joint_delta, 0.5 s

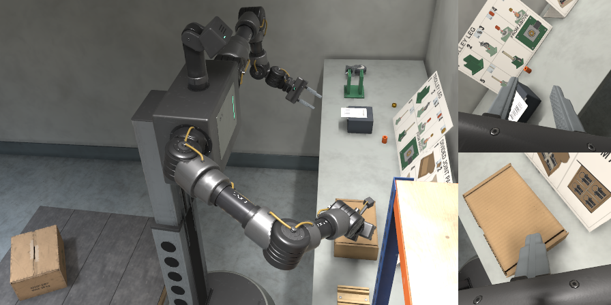R joints 75 32 -98 91 -35 -2 73, 586 -83 143, 22 60 -77, 94 -35 0, 0. L joints -8 99 -77 105 59 8 22, 358 593 197, 89 -22 -41, -46 -42 -78, 46. Torso joints 894. Base. Camera 529 -1276 1394, -24 75 -62, 97 24 -7

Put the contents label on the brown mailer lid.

R500499500498500501500501 L535426536174461646522500 B500500500
